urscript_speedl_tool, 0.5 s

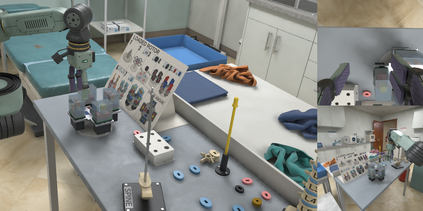R -212 558 1086, 0 100 1, -55 0 84, 61. Base. Camera 788, 4 48 88, 100 -8 0

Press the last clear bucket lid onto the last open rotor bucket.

speedl(in_tool([0.023, -0.010, -0.014, 0.00, 0.00, 0.00]), a=5)
rq_move(84)
set_base([0.000, 0.000, 0.000])
